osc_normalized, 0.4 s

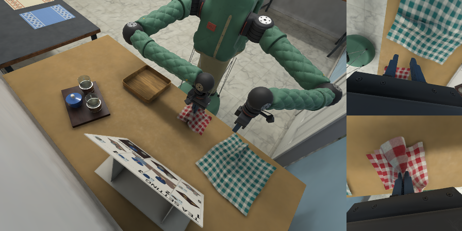R 731 159 872, 0 0 -100, -10 -99 0, 3. L 759 384 949, 0 0 -100, 99 -14 0, 30. Base. Camera 1325 276 1618, -54 -21 -81, -51 85 12

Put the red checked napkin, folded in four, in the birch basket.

[-0.027, -0.133, 0.414, 0.000, 0.000, 0.000, 1.00, -0.002, 0.004, 0.000, 0.000, 0.000, 0.000, 0.45, 0.000, 0.000, -0.001]
